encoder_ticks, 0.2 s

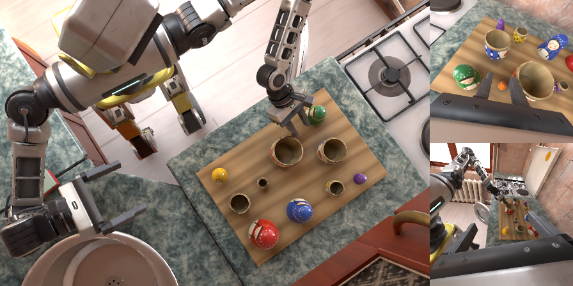R joints 60 36 -12 118 -65 86 -32, 342 -85 350, -1 93 -37, 93 14 33, 110. L joints 10 108 -31 141 -148 53 92, 390 385 87, 69 22 -69, 30 -95 -1, 36. Torso joints 430. Base. Camera 433 79 1065, -12 6 -99, 47 88 0
2729,2455,1910,3395,1306,3025,1682,110,2163,3273,1693,3651,363,2654,3099,36,430,0,0,2048

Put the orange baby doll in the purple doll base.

2729,2455,1910,3395,1305,3026,1682,110,2192,3337,1612,3628,328,2479,3063,36,430,0,0,2048
